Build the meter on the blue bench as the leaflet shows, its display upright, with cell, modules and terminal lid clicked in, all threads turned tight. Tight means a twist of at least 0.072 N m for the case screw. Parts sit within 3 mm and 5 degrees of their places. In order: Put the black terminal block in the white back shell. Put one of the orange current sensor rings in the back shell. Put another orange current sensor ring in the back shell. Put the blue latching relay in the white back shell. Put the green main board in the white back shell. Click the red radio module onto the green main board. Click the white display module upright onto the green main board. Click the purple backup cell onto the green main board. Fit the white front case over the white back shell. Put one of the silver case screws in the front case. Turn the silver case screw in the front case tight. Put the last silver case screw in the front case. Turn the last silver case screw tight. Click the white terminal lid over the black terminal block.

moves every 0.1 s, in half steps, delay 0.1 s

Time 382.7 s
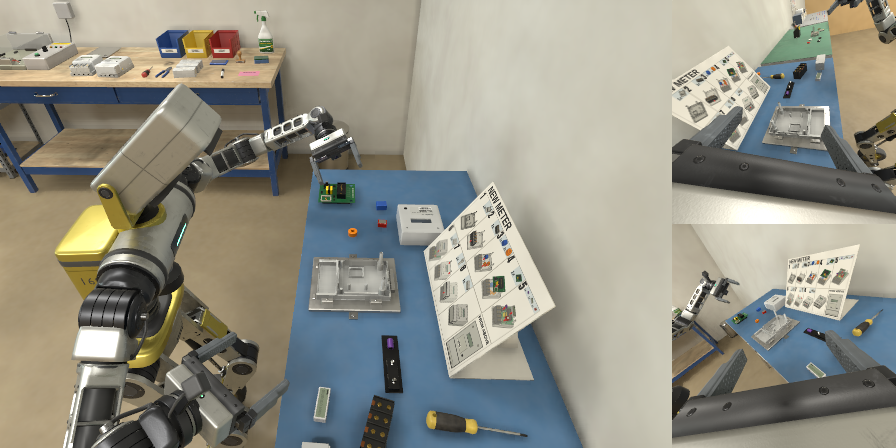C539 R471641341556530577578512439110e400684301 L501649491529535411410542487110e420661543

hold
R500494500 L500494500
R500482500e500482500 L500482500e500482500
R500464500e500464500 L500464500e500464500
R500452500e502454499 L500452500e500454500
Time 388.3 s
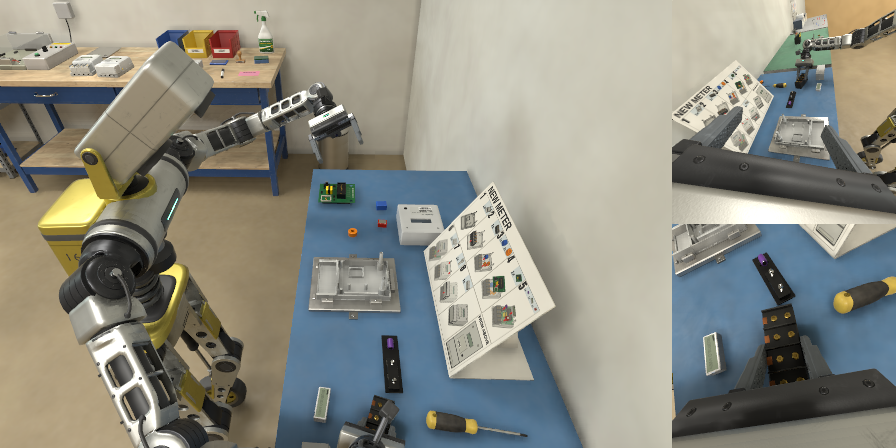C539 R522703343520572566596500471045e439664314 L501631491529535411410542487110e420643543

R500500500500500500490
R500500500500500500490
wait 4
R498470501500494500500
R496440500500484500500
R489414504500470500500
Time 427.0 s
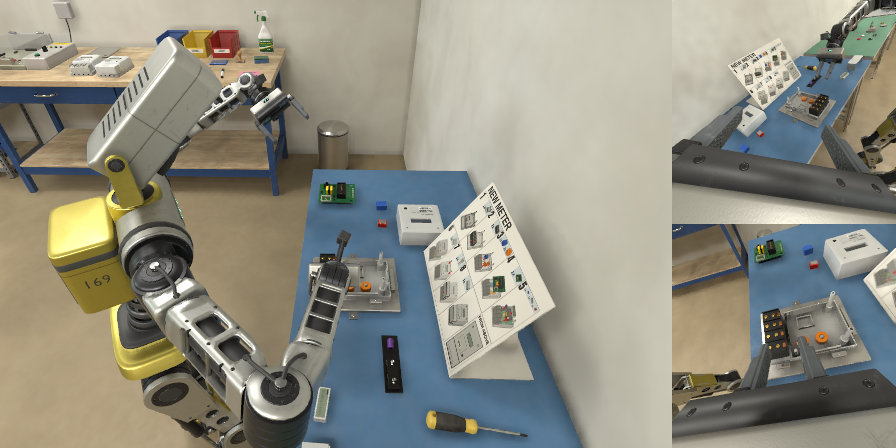C539 R497676424501564577600500498038e481627313 L462631522565535433425542449110e367644533

B490500501
B500500507
B502500518
B501500531
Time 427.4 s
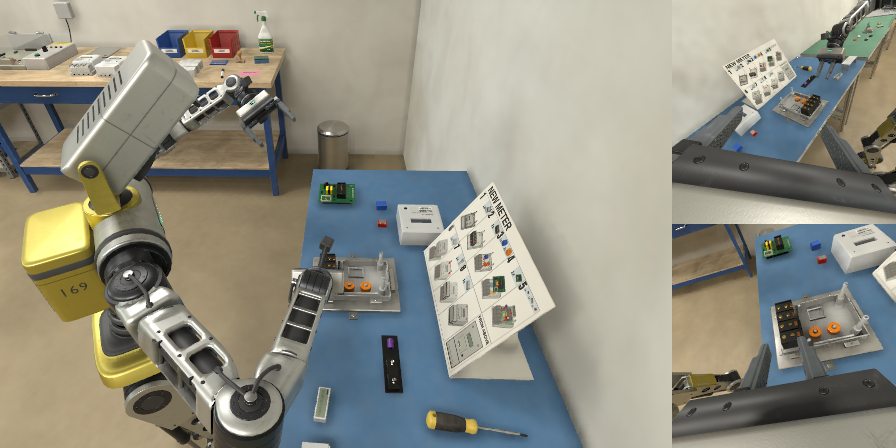C539 R491676422501564577600500499038e475627310 L455631519566536434425542448110e360644530

R497498502 L496498500 B500500543
L497500502 B500500553
B499500562
B499500569
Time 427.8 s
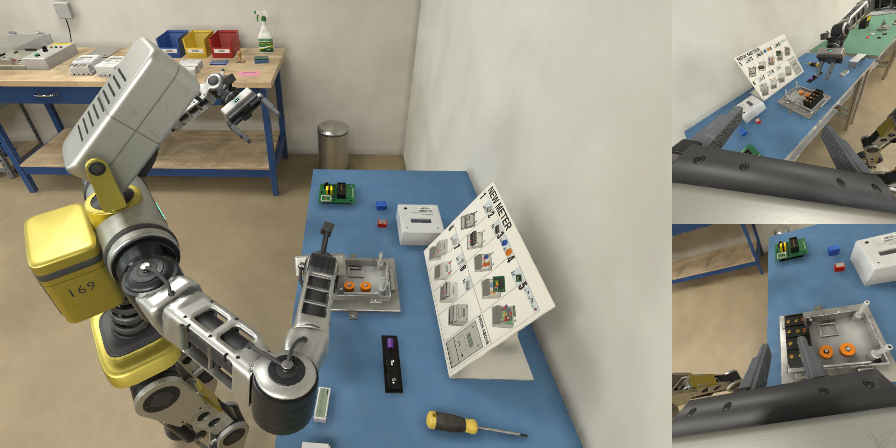C539 R488676435491564576599500511038e486627323 L441631528573536442432542440110e345644526

B500500574
L498500501 B500500577
R501500502 B500500578
B500500577
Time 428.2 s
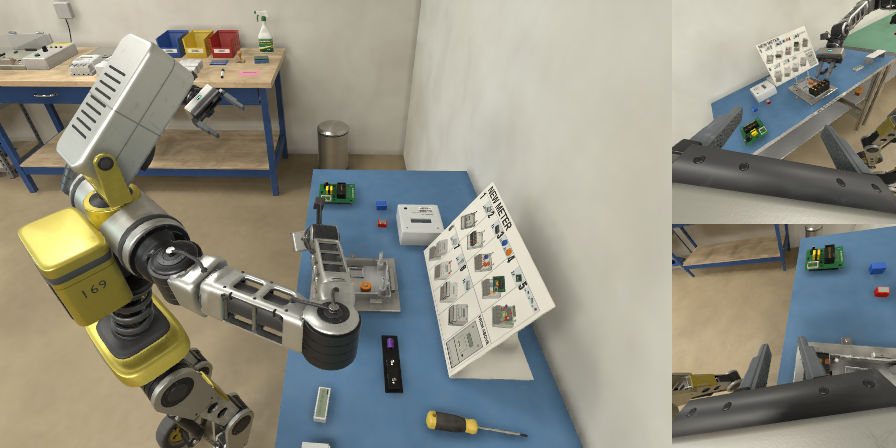C539 R479676457475564573595500532038e501627347 L413631537584535459447542427110e319644515

B500500573
B500500568
L502500499 B500500560
L502500499 B500500551
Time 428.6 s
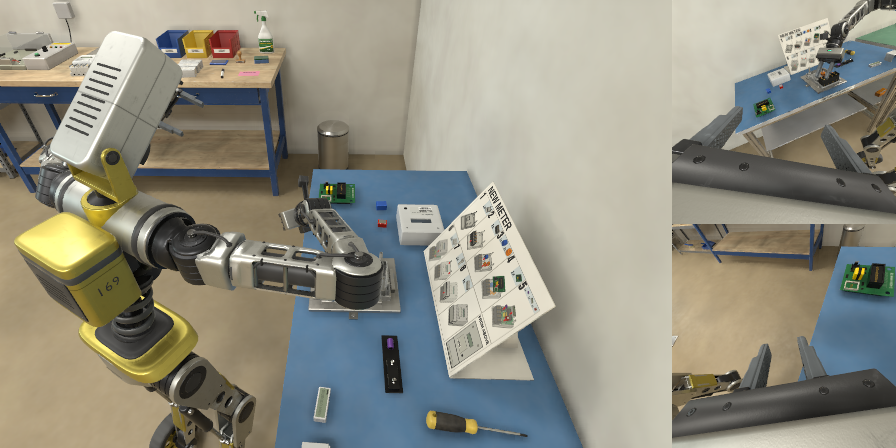C539 R464676477460564565585500552038e511627374 L382631541591535479464542417110e296644499

B500500541
R502500499 L503500501 B500500530
L503500501 B500500517
R502500496 L504500500 B501500506
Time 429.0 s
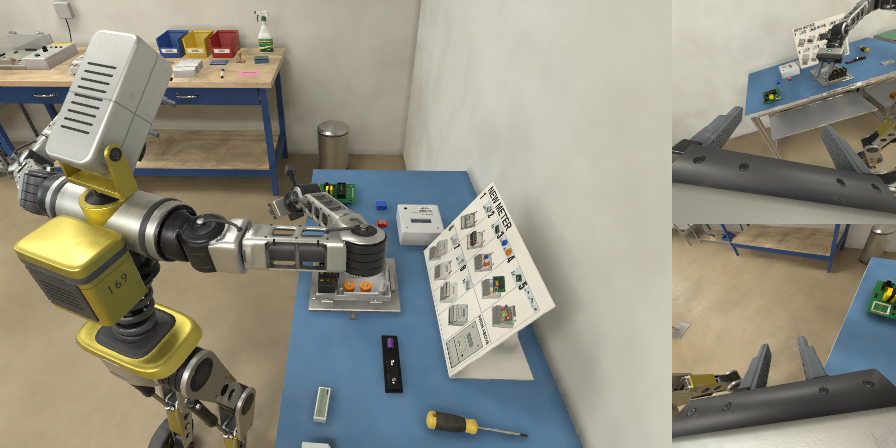C539 R454676487452564560578500563038e513627391 L365631540593535490475542413110e285644487

B507500500
B515500499
B525500500
R500502504 B535500501
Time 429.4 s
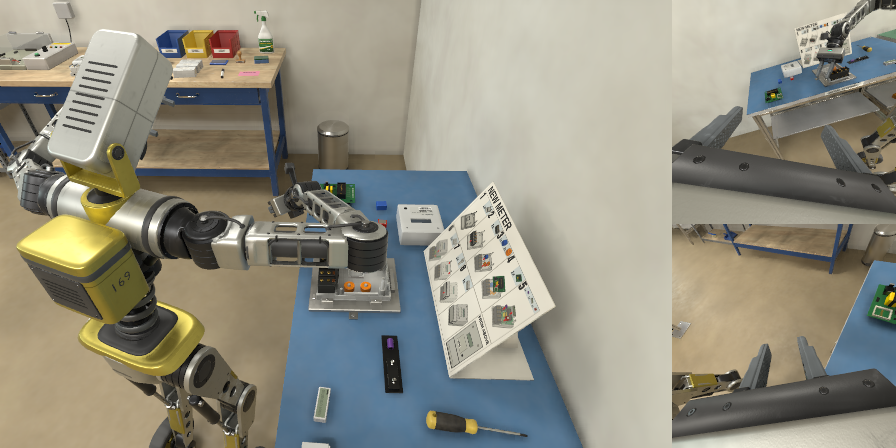C539 R455676489451564560577500563038e514627394 L365631542593535491476542413110e285644489

B543500501
B550500501
B556500501
B561500501
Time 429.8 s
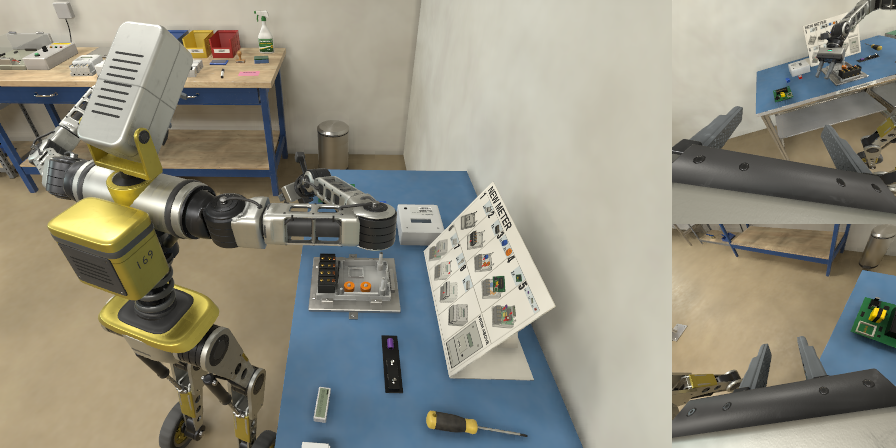C539 R461676506451564559577500563038e520627411 L371631558593535491476542413110e291644505

B565500501
B568500501
B570500501
B570500501
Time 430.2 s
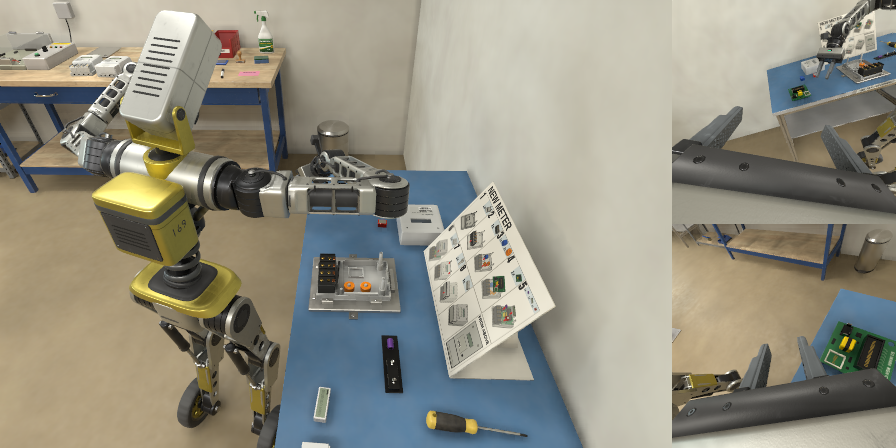C539 R470676532451564559577500564038e530627437 L380631584593536492476542412110e300644531

B569501501
B567501501
B564500501
B559500501
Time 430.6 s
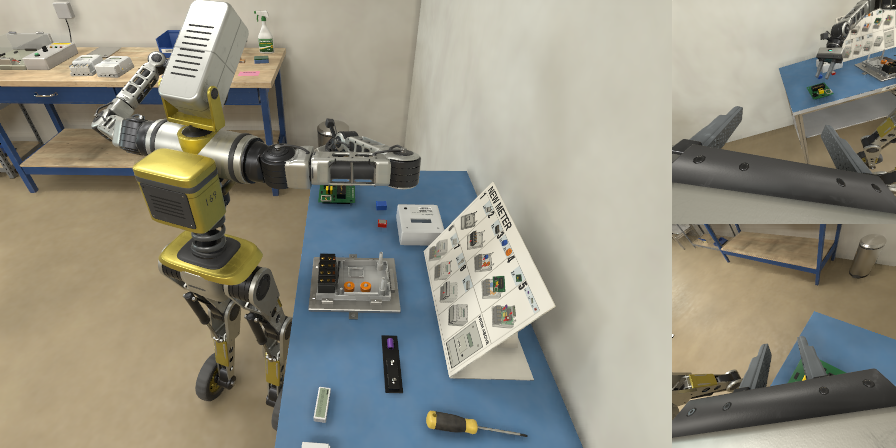C539 R480676561451564559577500564038e540627466 L389631612593536492476542412110e310644558

B553500501
B547500501
B539500501
B531500501
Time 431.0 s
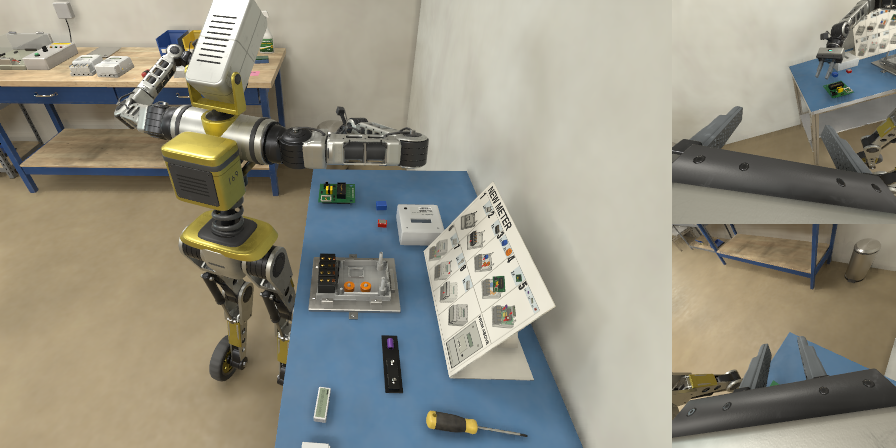C539 R487676583451564559577500564038e548627488 L397631634593535492477542412110e318644580

B522500500
B512500500
B504500499
B500500494
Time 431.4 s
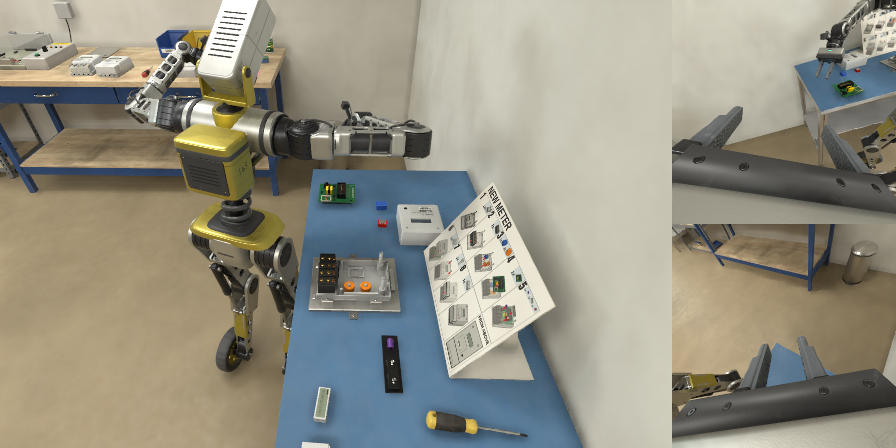C539 R491677593450564559577501564038e551627498 L400632644593536492477542412110e321644590

B499500486
B500500477
R502500499 B501500469
R502500499 L503500501 B501500461
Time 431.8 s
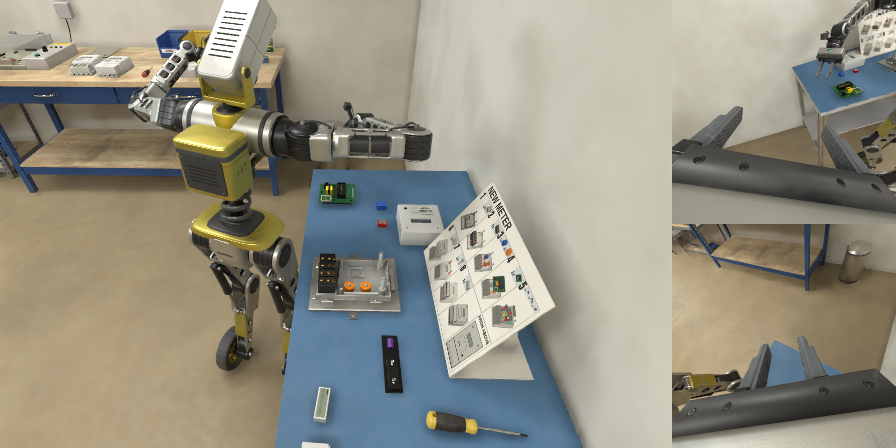C539 R494676590453564561579500561038e551627493 L405631644593535489474542413110e324644593

B500500454
R502500499 B500500447
B500500440
B500500434
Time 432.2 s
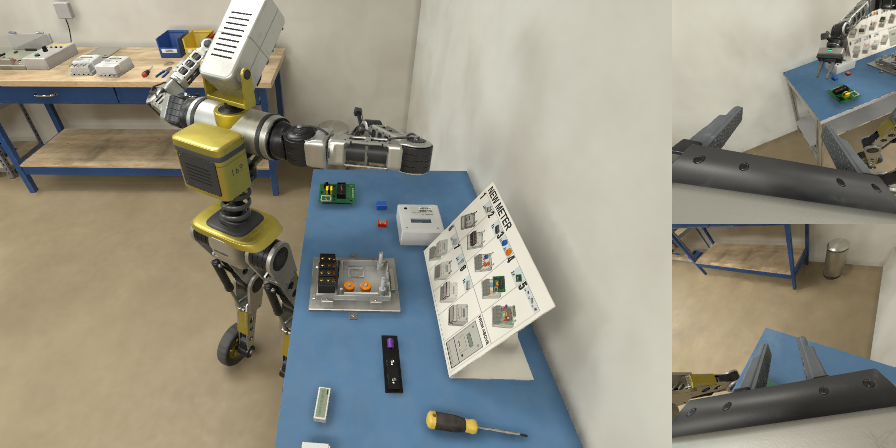C539 R504676579461564566586500550038e548627475 L424631645590535476462542418110e337644605

L502500499 B500500429
B500500425
B500500422
B500500419
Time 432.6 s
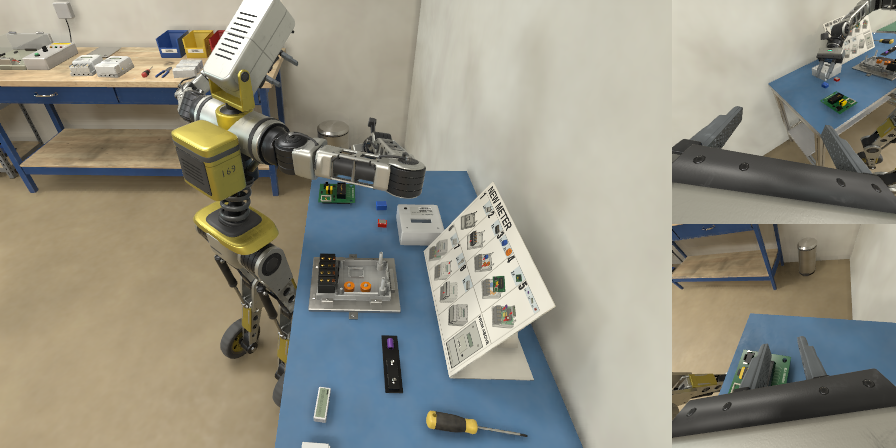C539 R517676560476564573595500531038e538627449 L453631641584535458446542427110e359644621

B500500417
B500500416
B500500416
B500500417
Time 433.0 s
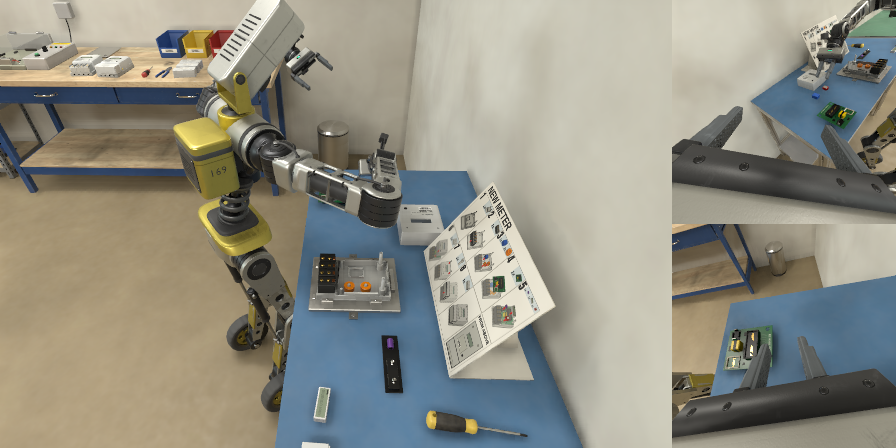C539 R527676535494564577600500507038e520627422 L484631629571536439430542443110e388644632

B500500419
B500500422
B500500425
B500500429
